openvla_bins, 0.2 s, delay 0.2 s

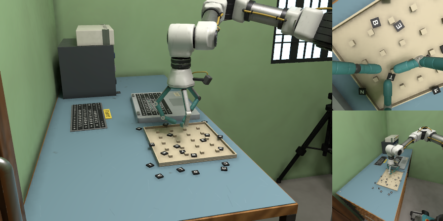R 45 63 1020, 1 94 33, -72 24 -66, 24, tips 0 -18 167, 16 9 167, -16 9 167. Base. Camera 415, 0 -95 -33

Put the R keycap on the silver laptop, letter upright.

138 143 96 128 72 109 34 128 128 128 128 128 128 128 128 128 128 128 128
